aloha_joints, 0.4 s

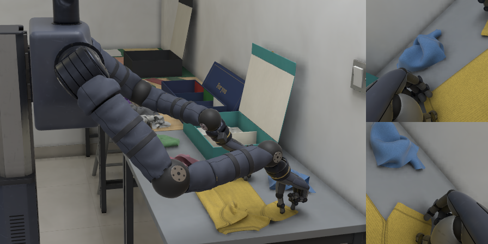R joints 36 24 -33 72 35 -57 2, 653 -207 817, 0 0 -100, 95 31 0, 14, tips 15 26 125, 15 67 125, 6 44 75, -10 40 66, -22 39 60. L joints 49 20 -72 83 21 -65 60, 592 38 816, 0 -1 -100, -99 10 0, 23, tips 14 -28 124, 21 -66 125, 4 -66 125, -13 -67 121, -28 -69 110. Torso joints 743. Base. Camera -38 -1567 1556, 25 92 -31, 97 -25 2
[0.855, 0.343, -1.256, 1.445, 0.360, -1.142, 1.046, 0.24, 0.014, -0.028, 0.124, 0.021, -0.066, 0.125, 0.004, -0.066, 0.125, -0.013, -0.067, 0.121, -0.028, -0.069, 0.110, 0.628, 0.421, -0.573, 1.256, 0.617, -0.992, 0.040, 0.14, 0.015, 0.026, 0.125, 0.015, 0.067, 0.125, 0.006, 0.044, 0.075, -0.010, 0.040, 0.066, -0.022, 0.039, 0.060, 0.743, 0.000, 0.000, 0.000]

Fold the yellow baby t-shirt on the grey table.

[0.848, 0.345, -1.257, 1.446, 0.356, -1.140, 1.049, 0.06, 0.016, -0.043, 0.120, 0.021, -0.059, 0.123, 0.004, -0.062, 0.124, -0.013, -0.061, 0.121, -0.028, -0.064, 0.110, 0.623, 0.421, -0.574, 1.253, 0.617, -0.986, 0.038, 0.00, 0.017, 0.044, 0.120, 0.018, 0.051, 0.121, 0.006, 0.044, 0.072, -0.010, 0.040, 0.063, -0.021, 0.039, 0.057, 0.742, 0.000, 0.000, 0.000]
